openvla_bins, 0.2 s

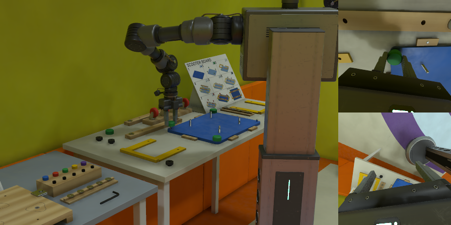R 752 -259 2293, 1 96 28, -2 28 -96, 110. L 8 47 2300, 1 96 27, 80 -17 57, 38. Base. Camera 727, 0 -96 -28

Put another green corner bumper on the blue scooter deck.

128 128 128 128 128 128 255 128 131 130 128 128 128 67 128 128 128
